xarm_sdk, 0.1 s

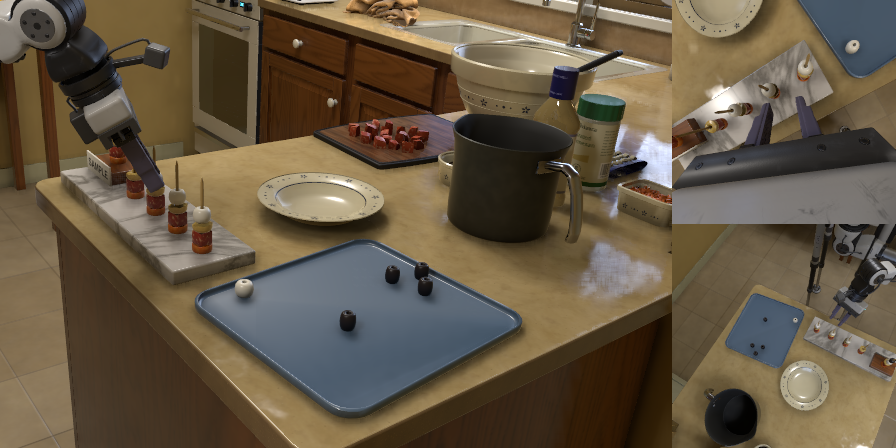R 622 74 111, 43 -20 -88, -42 -91 0, 33. Camera 142 -720 466, 66 63 -41, 71 -70 7
arm.set_servo_cartesian([622.2, 74.2, 111.3, 180.0, -28.0, -25.0])
arm.set_gripper_position(255)

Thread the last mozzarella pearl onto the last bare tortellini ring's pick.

arm.set_servo_cartesian([619.3, 31.0, 101.3, 180.0, -28.0, -34.0])
